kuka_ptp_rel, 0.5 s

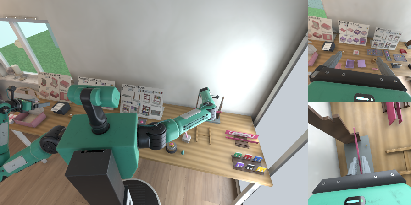R joints 78 60 -97 48 -108 75 100, 603 -771 116, -10 -41 -91, -96 26 -1, 15. L joints -18 58 80 138 -77 93 7, 337 453 488, 80 -29 -53, -34 -94 0, 110. Torso joints 678. Base. Camera -413 -236 1096, 76 -2 -65, -3 -100 -2

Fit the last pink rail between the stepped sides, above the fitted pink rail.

R: PTP_REL {A1 5.47, A2 3.14, A3 -2.81, A4 5.27, A5 0.16, A6 3.26, A7 0.84}
L: PTP_REL {A1 0.02, A2 -0.09, A3 0.10, A4 0.05, A5 0.06, A6 0.08, A7 -0.02}
